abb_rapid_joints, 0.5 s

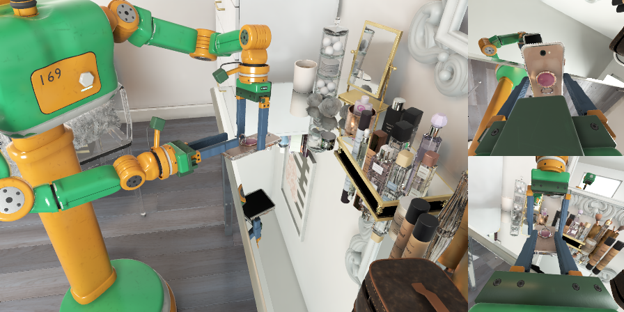R joints 31 8 -73 85 -139 0 -21, 353 209 133, 35 93 -4, 92 -34 20, 35. L joints 37 58 -20 100 76 -101 92, 378 265 115, 14 -23 -96, 92 -34 21, 72. Torso joints 754. Camera 769 -330 596, -48 65 -60, 80 59 0
T_ROB_R: MoveAbsJ [31.0,7.6,-73.1,85.4,-138.7,0.3,-21.4], vmax, fine, tool0;
T_ROB_R: g_MoveTo 35.2;
T_ROB_L: MoveAbsJ [36.7,57.8,-20.3,99.9,76.0,-100.8,92.1], vmax, fine, tool0;
T_ROB_L: g_MoveTo 72.4;
Set_torso [753.8];

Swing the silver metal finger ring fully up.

T_ROB_R: MoveAbsJ [26.1,16.9,-69.7,98.7,-138.9,4.0,-22.6], vmax, fine, tool0;
T_ROB_L: MoveAbsJ [36.8,57.9,-20.3,99.8,76.0,-100.9,92.0], vmax, fine, tool0;
T_ROB_L: g_MoveTo 62.4;
